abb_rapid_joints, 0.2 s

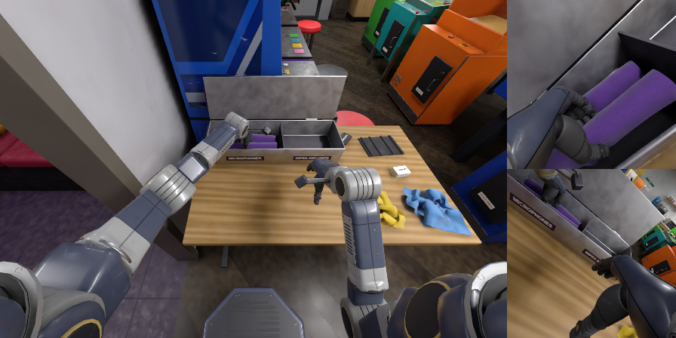R joints 39 11 -42 121 3 -87 7, 456 -194 133, 8 0 -100, 100 0 8, 96, tips 15 -13 123, 21 106 124, 4 106 125, -13 107 121, -28 105 102. L joints -7 63 -46 25 25 -46 25, 726 29 41, 2 0 -100, -99 12 -2, 42, tips 17 -6 125, 22 -63 127, 4 -63 128, -12 -61 121, -28 -52 109. Torso joints 605. Base. Head 0 52. Camera 109 -1 659, 61 0 -79, 0 -100 0
T_ROB_R: MoveAbsJ [38.6,10.8,-42.3,121.1,3.2,-87.1,7.1], vmax, fine, tool0;
T_ROB_R: g_MoveTo 96.0;
T_ROB_R: Set_thumb [15.2,-12.5,122.9];
T_ROB_R: Set_index [21.1,106.0,124.0];
T_ROB_R: Set_middle [3.7,106.5,125.2];
T_ROB_R: Set_ring [-12.9,106.6,121.3];
T_ROB_R: Set_little [-28.2,104.6,102.1];
T_ROB_L: MoveAbsJ [-6.6,63.2,-46.3,24.9,25.5,-45.5,24.9], vmax, fine, tool0;
T_ROB_L: g_MoveTo 41.9;
T_ROB_L: Set_thumb [16.7,-5.9,124.5];
T_ROB_L: Set_index [22.4,-63.0,127.0];
T_ROB_L: Set_middle [3.5,-62.6,128.5];
T_ROB_L: Set_ring [-12.3,-61.1,121.5];
T_ROB_L: Set_little [-27.9,-52.0,108.9];
Set_torso [604.8];
Set_base [0.0,0.0,0.0];
Set_head [0.1,52.0];

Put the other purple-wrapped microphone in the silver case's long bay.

T_ROB_R: Set_thumb [15.1,-12.6,123.2];
T_ROB_R: Set_index [21.1,106.3,124.5];
T_ROB_R: Set_middle [3.5,106.8,125.9];
T_ROB_R: Set_ring [-12.6,107.1,121.4];
T_ROB_R: Set_little [-28.1,104.8,102.3];
T_ROB_L: MoveAbsJ [-6.9,63.2,-46.2,24.2,25.6,-45.0,24.7], vmax, fine, tool0;
T_ROB_L: g_MoveTo 26.9;
T_ROB_L: Set_thumb [17.0,-43.7,118.3];
T_ROB_L: Set_index [19.8,-43.0,120.0];
T_ROB_L: Set_middle [4.2,-47.2,121.8];
T_ROB_L: Set_ring [-12.1,-58.6,120.6];
T_ROB_L: Set_little [-27.9,-51.9,109.2];
Set_base [0.1,0.1,0.0];
